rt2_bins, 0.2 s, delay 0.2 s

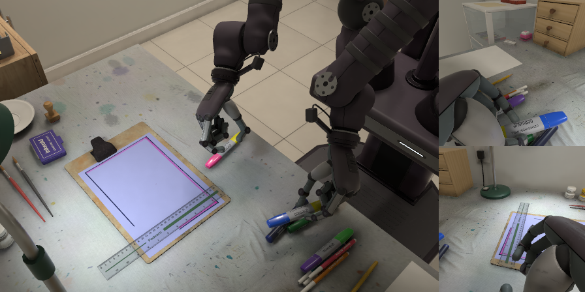R 567 -141 827, 4 57 -82, 100 -5 1, 20, tips 15 16 122, 15 68 123, 7 35 79, -9 32 70, -22 32 62. L 554 69 805, 54 -18 -82, -32 -95 0, 7, tips 15 -26 139, 15 -57 140, 7 -37 66, -9 -37 57, -23 -35 52. Camera 1009 310 1523, -45 -50 -74, -75 66 0

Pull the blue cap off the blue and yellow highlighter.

0 132 138 127 126 128 148 211 128 128 128 128 128 128 128 128 128 128 128 128 128 128 128 128 120 130 127 127 100 255 128 128 128 128 128 128 128 128 128 128 128 128 128 128 128
